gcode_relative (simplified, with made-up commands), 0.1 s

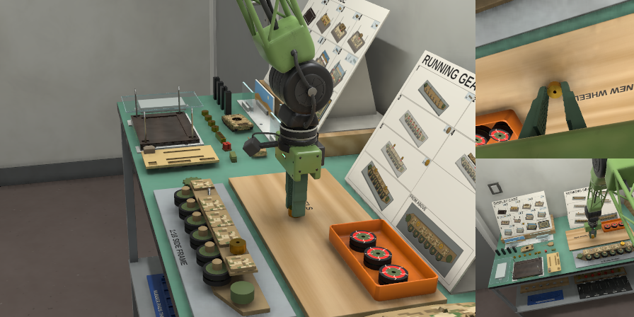R 951 -1 20, 0 0 -100, 2 100 0, 24. Base. Camera 559 -1020 580, 25 89 -39, 96 -27 0

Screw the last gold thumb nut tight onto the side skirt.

G91 G1 X0.0 Y0.0 Z8.0 A0.0 B0.0 C0.0 S0.4
